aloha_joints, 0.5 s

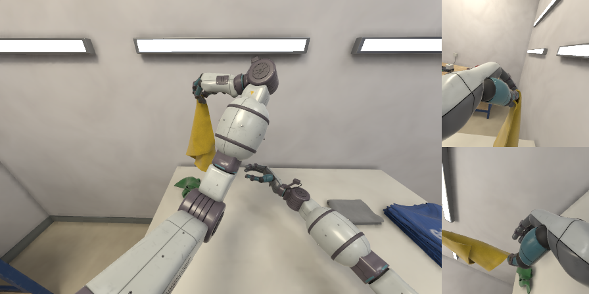R joints 40 39 -31 89 140 -24 -1, 774 -144 1026, 11 99 9, 99 -11 0, 42, tips 21 27 153, 30 89 155, 6 89 155. L joints 77 -17 -23 85 -77 -115 85, 793 71 1402, 66 44 -60, 28 -90 -34, 0, tips 26 -70 148, 29 -87 154, 5 -54 151. Torso joints 525. Base. Head 0 30. Camera 172 1 1525, 87 0 -50, 0 -100 0
[1.338, -0.301, -0.404, 1.484, -1.343, -2.011, 1.488, 0.00, 0.026, -0.070, 0.148, 0.029, -0.087, 0.154, 0.005, -0.054, 0.151, 0.691, 0.683, -0.541, 1.558, 2.449, -0.414, -0.020, 0.35, 0.021, 0.027, 0.153, 0.030, 0.089, 0.155, 0.006, 0.089, 0.155, 0.525, 0.000, 0.000, 0.000, 0.001, 0.522]

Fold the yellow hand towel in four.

[1.340, -0.302, -0.404, 1.482, -1.343, -2.011, 1.488, 0.00, 0.026, -0.089, 0.137, 0.029, -0.069, 0.149, 0.007, -0.049, 0.148, 0.691, 0.683, -0.541, 1.558, 2.449, -0.414, -0.021, 0.35, 0.021, 0.027, 0.153, 0.030, 0.089, 0.155, 0.006, 0.088, 0.155, 0.525, 0.000, 0.000, 0.000, 0.001, 0.524]
